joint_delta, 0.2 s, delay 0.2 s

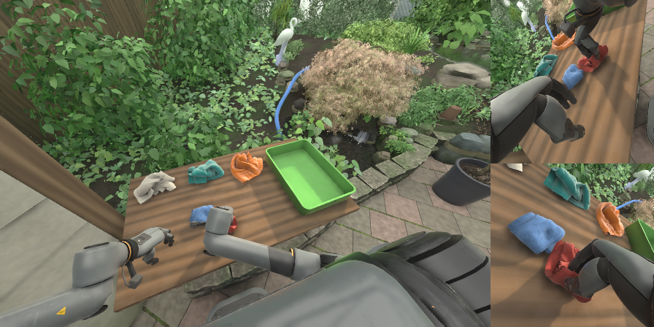R joints 5 15 -54 100 -13 -86 79, 425 -31 45, -17 8 -98, 91 -37 -19, 7, tips 17 37 123, 25 60 124, 6 60 124, -13 55 121. L joints 44 88 -97 134 9 -28 61, 374 191 125, -6 6 -100, -76 64 9, 44, tips 17 -16 123, 26 -77 125, 6 -77 125, -15 -77 121. Torso joints 771. Base. Camera 125 -26 745, 64 -23 -73, -33 -94 0

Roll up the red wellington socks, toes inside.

R549477587477682447374493t502515495i499491497m500494498r500500500 L500500500500500500500501t500500500i500501500m500500500r500500500 B500500500
